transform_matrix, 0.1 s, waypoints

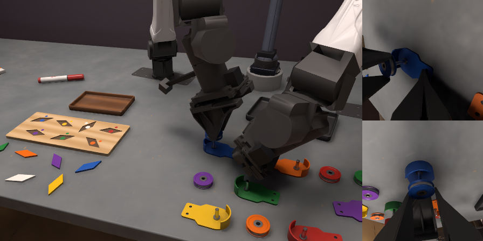R 347 -16 46, 2 44 -90, -100 6 1, 35. L 347 31 13, -4 -69 -72, 4 72 -69, 0. Camera 844 162 400, -75 -39 -53, -44 90 -3
right matrix: -0.059 -0.998 0.017 0.347 -0.897 0.061 0.438 -0.016 -0.438 0.010 -0.899 0.046; gripper: 0.035
left matrix: -0.998 0.044 -0.041 0.347 0.060 0.719 -0.693 0.031 -0.001 -0.694 -0.720 0.013; gripper: 0.000

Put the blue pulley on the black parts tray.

right matrix: -0.064 -0.998 0.022 0.346 -0.896 0.067 0.439 -0.017 -0.440 0.009 -0.898 0.057; gripper: 0.031
left matrix: -0.998 0.044 -0.040 0.347 0.059 0.720 -0.691 0.031 -0.002 -0.692 -0.722 0.013
